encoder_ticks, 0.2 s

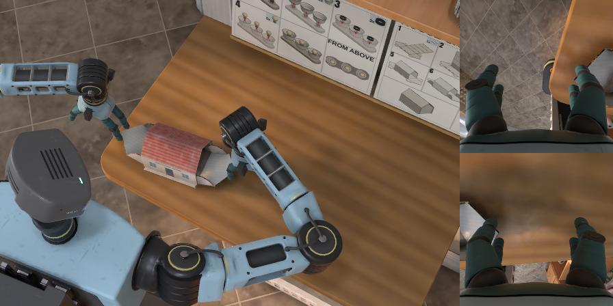R joints 67 56 -67 117 -106 107 -33, 423 -249 63, 0 -18 -98, -1 -98 18, 112, tips 19 -67 130, 19 66 131, -19 66 131, -19 -66 131. L joints 86 47 -89 114 -97 98 -23, 423 185 63, 0 17 -99, 1 -99 -17, 112, tips 19 67 131, 19 -66 131, -19 -66 131, -19 66 131. Torso joints 655. Camera -253 -534 1582, 41 22 -88, 38 -92 -5
2808,2684,1283,3375,843,3266,1668,112,19,-67,130,19,66,131,-19,66,131,-19,-66,131,3026,2582,1035,3350,940,3165,1792,112,19,67,131,19,-66,131,-19,-66,131,-19,66,131,655

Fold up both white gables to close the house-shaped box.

2766,2748,1290,3376,846,3185,1617,111,16,-77,125,19,65,132,-19,65,132,-19,-78,125,2993,2650,1031,3365,923,3101,1738,112,16,76,127,19,-66,131,-19,-66,131,-19,79,124,655
